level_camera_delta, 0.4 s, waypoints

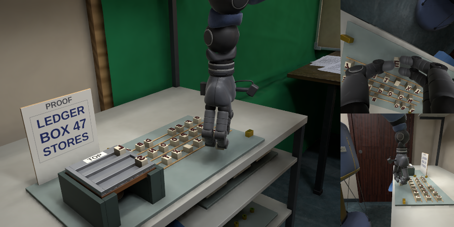R 108 373 737, 0 100 0, -38 0 -92, 9, tips 0 -17 159, 15 14 160, -15 14 160. Base. Camera 421, -2 37 93, 100 5 0

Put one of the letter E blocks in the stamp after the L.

R378414439499511494491t500503498i500498499m500498498 B500500500
